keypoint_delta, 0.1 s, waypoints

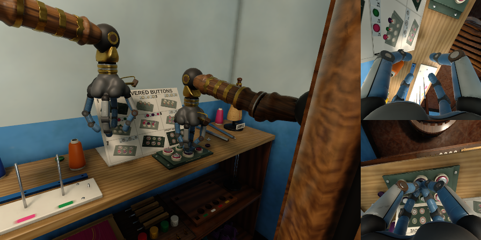R 50 339 733, 0 100 0, -96 0 27, 1, tips 0 -11 179, 12 0 179, 1 10 179, -11 -1 179. L -227 222 617, 0 100 0, 99 0 15, 70, tips 0 45 179, 45 0 179, 0 -45 179, -45 0 179. Base. Camera 392, 1 29 96, 100 -4 0

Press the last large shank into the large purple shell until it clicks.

R500497501504499497495500499t500497500i502500500m500502500r498500500 L500499500496501500505501501t500499500i500500500m500500500r500500500 B500500500
